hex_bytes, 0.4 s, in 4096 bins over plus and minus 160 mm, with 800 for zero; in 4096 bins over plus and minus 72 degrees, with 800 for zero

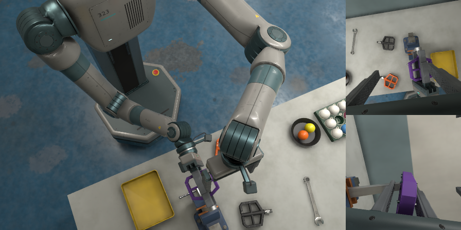R 119 942 13, 39 -1 -92, -26 -96 -11, 44. L 160 823 79, 9 98 -20, -92 0 -39, 128. Camera 1196, 0 95 31, 100 0 0

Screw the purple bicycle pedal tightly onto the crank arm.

7FD80967480A7FE7F8A7880080280080080080000B
